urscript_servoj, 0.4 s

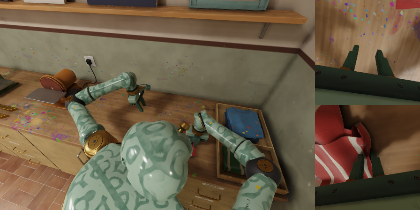R joints 111 0 -102 78 -105 92 16, 501 69 15, -4 6 -100, 54 -84 -7, 17. L joints 121 92 -90 120 136 -107 5, 423 401 123, 22 -20 -96, -85 -51 -9, 39. Torso joints 220. Base. Camera 52 -129 738, 50 53 -68, 72 -69 -1
servoj([1.9312, 0.0006, -1.7832, 1.3641, -1.8294, 1.6016, 0.2762]) # right
rq_move(215) # right
servoj([2.1139, 1.6023, -1.5754, 2.1013, 2.3766, -1.8686, 0.0788]) # left
rq_move(166) # left
set_torso([0.220])
set_base([0.000, 0.000, 0.0000])

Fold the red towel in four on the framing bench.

servoj([1.9259, -0.0147, -1.7857, 1.3603, -1.8341, 1.5986, 0.2911]) # right
rq_move(237) # right
servoj([2.1139, 1.6012, -1.5755, 2.0990, 2.3770, -1.8688, 0.0779]) # left
set_base([0.000, 0.000, 0.0003])
